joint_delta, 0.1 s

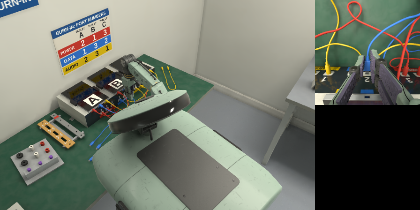R joints 67 100 -84 65 97 -100 -12, 748 -351 79, -1 1 -100, -20 98 1, 12. Torso joints 594. Base. Camera -282 353 1125, 55 -50 -67, -66 -75 1

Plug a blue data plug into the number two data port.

R496480493504482517504488 B500500500
